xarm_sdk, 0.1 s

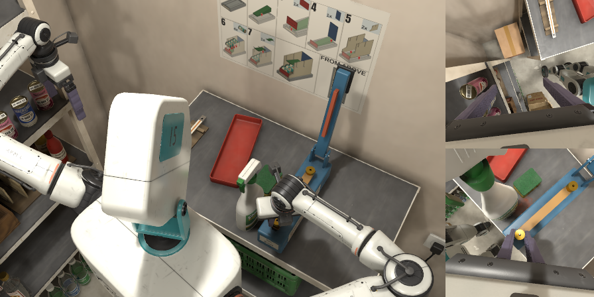R 385 -55 107, 16 19 -97, 75 -66 0, 26. L 206 589 272, 0 0 -100, 0 -100 0, 128. Camera -146 -395 1253, 43 43 -79, 67 -74 -4
right.set_servo_cartesian([384.5, -55.0, 106.6, 179.9, -14.3, 48.9])
right.set_gripper_position(175)
left.set_servo_cartesian([206.0, 589.1, 272.3, -180.0, 0.0, 0.0])
left.set_gripper_position(850)

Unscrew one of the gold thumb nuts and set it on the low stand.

right.set_servo_cartesian([384.7, -55.4, 106.5, 179.8, -14.3, 74.2])
right.set_gripper_position(123)
left.set_servo_cartesian([206.1, 589.0, 272.3, -180.0, 0.0, 0.1])
